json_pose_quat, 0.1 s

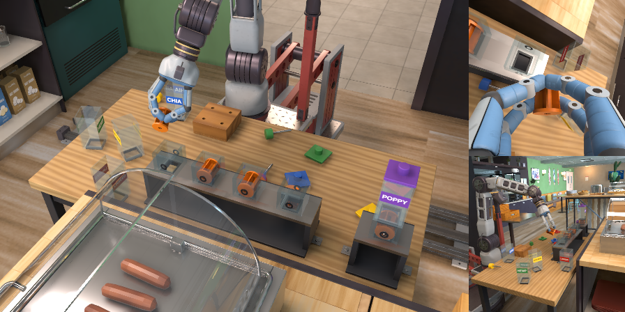R 846 75 207, 52 -12 -85, 43 -82 37, 0, tips 18 -6 141, 18 4 139, -18 18 146, -18 -18 146. Base. Camera 1538 699 865, -65 -40 -65, -52 86 -1
{"arm": {"position": [0.846, 0.075, 0.207], "rotation": [0.133, 0.923, 0.267, 0.242], "gripper": 0.000, "thumb": [0.018, -0.006, 0.141], "index": [0.018, 0.004, 0.139], "middle": [-0.018, 0.018, 0.146], "ring": [-0.018, -0.018, 0.146]}, "base": [0.000, 0.000, 0.000]}

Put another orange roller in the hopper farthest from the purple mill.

{"arm": {"position": [0.858, 0.085, 0.214], "rotation": [0.089, 0.935, 0.202, 0.279], "thumb": [0.018, 0.003, 0.135], "index": [0.018, -0.011, 0.131], "middle": [-0.018, -0.017, 0.127], "ring": [-0.018, 0.016, 0.127]}}
